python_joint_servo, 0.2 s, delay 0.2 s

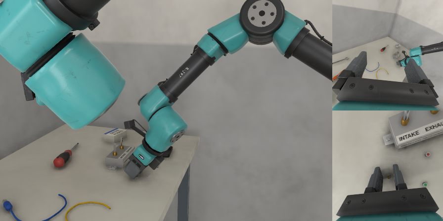R joints -19 58 88 97 -19 77, 692 48 21, 57 13 -81, 22 -97 0, 28. L joints 28 5 112 88 51 55, 530 383 361, 85 -50 -15, -50 -86 8, 94. Camera 72 709 465, 58 -77 -28, -79 -61 1
right.servo_j([-0.336, 1.017, 1.536, 1.690, -0.340, 1.349])
right.gripper.move(0.028)
left.servo_j([0.491, 0.093, 1.963, 1.540, 0.883, 0.967])
left.gripper.move(0.094)

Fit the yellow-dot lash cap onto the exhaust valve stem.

right.servo_j([-0.337, 1.020, 1.534, 1.687, -0.343, 1.353])
right.gripper.move(0.000)
